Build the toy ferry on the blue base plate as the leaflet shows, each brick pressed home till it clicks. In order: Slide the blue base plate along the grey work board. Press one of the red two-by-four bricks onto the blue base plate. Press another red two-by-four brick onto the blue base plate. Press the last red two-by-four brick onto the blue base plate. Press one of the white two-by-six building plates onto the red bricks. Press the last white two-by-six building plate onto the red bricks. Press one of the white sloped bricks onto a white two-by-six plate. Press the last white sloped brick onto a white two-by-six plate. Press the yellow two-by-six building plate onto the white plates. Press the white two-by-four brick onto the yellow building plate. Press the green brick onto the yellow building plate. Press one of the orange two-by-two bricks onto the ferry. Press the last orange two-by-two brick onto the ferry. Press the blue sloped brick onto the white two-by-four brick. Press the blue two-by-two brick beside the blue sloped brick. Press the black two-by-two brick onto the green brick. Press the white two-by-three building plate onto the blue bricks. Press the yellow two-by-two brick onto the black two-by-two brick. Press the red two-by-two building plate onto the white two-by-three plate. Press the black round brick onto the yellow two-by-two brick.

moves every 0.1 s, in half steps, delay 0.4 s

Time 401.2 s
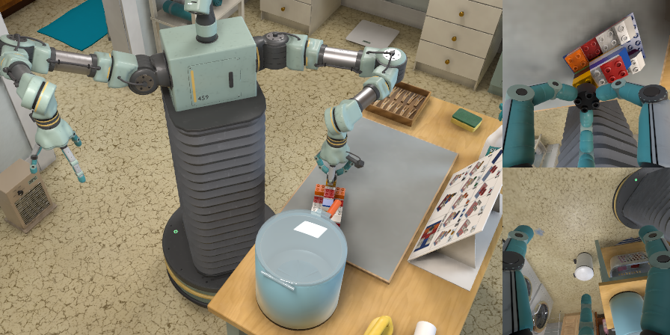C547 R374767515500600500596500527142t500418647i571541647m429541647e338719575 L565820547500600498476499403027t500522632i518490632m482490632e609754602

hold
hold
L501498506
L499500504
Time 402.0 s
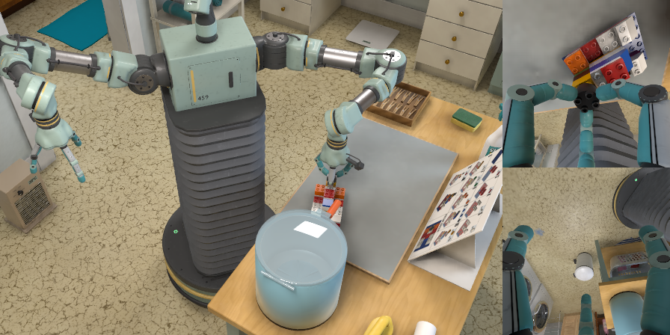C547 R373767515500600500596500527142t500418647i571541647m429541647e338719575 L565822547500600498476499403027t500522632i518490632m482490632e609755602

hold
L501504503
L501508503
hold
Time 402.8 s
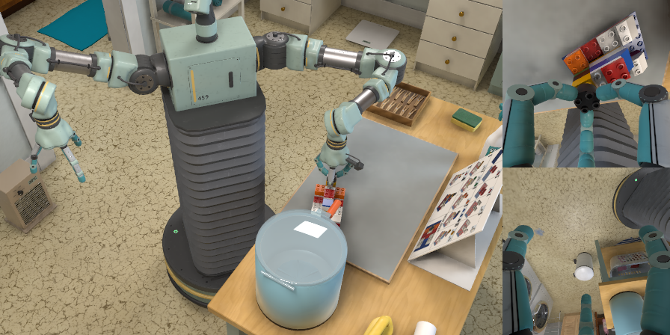C547 R373767515500600500596500527142t500418647i571541647m429541647e338719575 L565822547500600498476498403026t500522631i519490631m482491631e609755602

L501518503t500486492i482510487m518511487
L501520503i481511487
L501516503
L501516503i481511488
Lt500487493i480511487m519510487
hold
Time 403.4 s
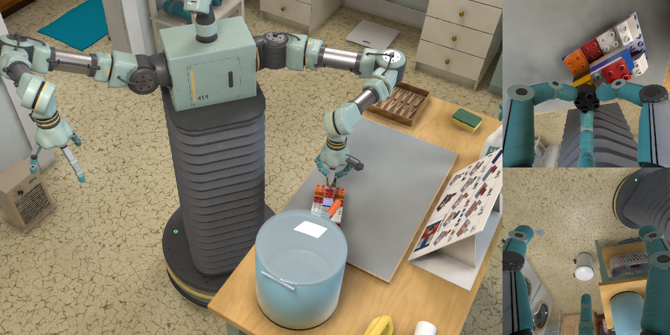C547 R373767515500600500596500527142t500418647i571541647m429541647e338719575 L565823547500600498477498403026t500522631i519490631m482490631e609756602

hold
L501504503t500493497i489506495m510506495
L501488503t500500501i499500500m501500500
L501466503t500502500i501499500m499499500
L501444503t500503500i502499500m498499500
L503434509t500504499i503499499m497499499
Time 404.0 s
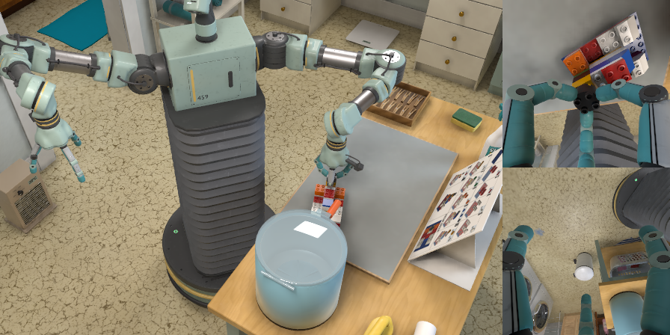C547 R373767515500600500596500527142t500418647i571541647m429541647e338718575 L565823547500600498477498403026t500522630i519490631m482490630e609756602

L508436520t500507501i507496501m492496501
L517440538t500509506i512493508m488492508
L528438555t500509507m489493508
L533438569503500499500i507495507
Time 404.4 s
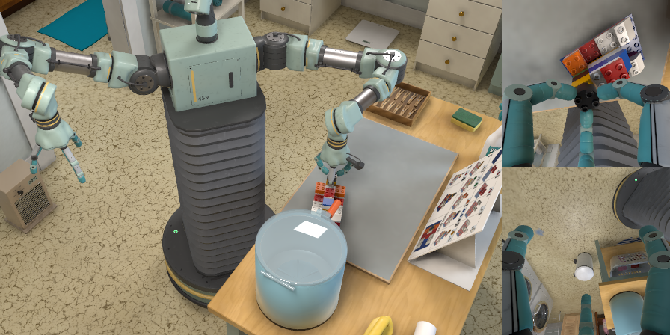C547 R374767515500600500596500527142t500418647i571541647m429541647e338719575 L565818547500600499476499403030t500525631i520489631m481489631e609753603

L537442576t500503503
L537448576t500503502m499499501
L535454573
L527462560t500501500
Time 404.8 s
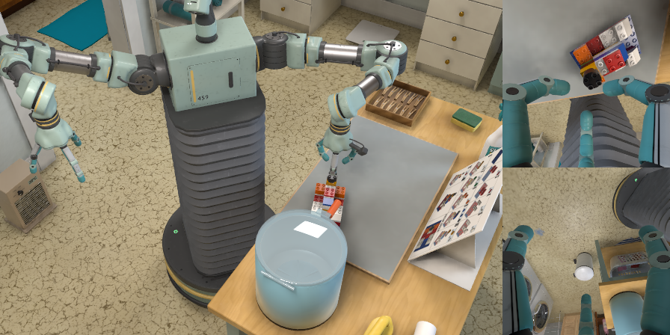C547 R373767515500600500596500527142t500418647i571541647m429541647e338719575 L568808553500600498476498403054t500535637i531483638m469483638e611749612

L520472545
L512484525
hold
L502498504t500501501
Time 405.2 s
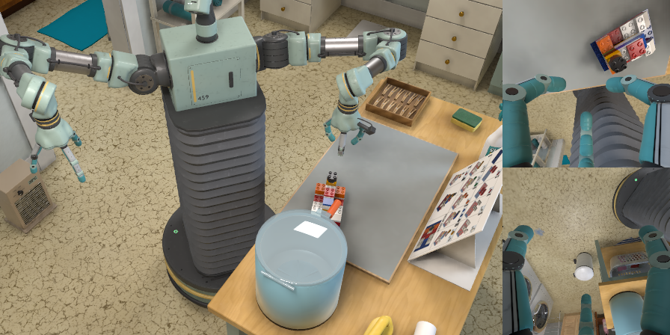C547 R374767515500600500596500527142t500418647i571541647m429541647e338719575 L574799566500600499476499403059t500538640i533481640m467481639e613748626

L501498503
hold
hold
hold
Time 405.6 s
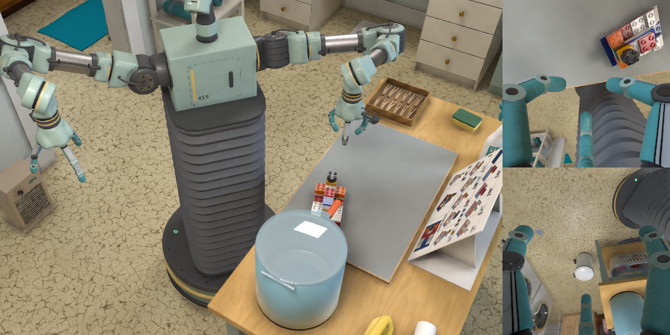C547 R374767515500600500596500527142t500418647i571541647m429541647e338719575 L576797570500600499476499403059t500537639i533481640m467481639e613748629

hold
hold
hold
hold
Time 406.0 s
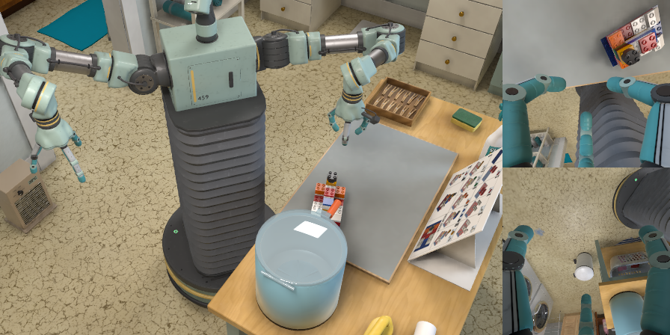C547 R374767515500600500596500527142t500418647i571541647m429541647e338719575 L576797570500600500476500403060t500538640i533481640m467481639e613748629

hold
hold
hold
hold
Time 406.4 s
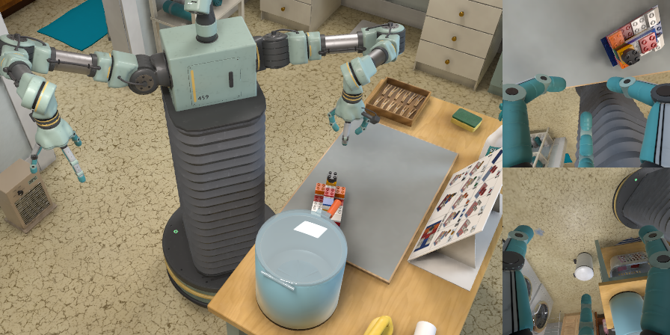C547 R374767515500600500596500527142t500418647i571541647m429541647e338719575 L576797570500600500476500403060t500538640i533481640m467481639e613748629

done
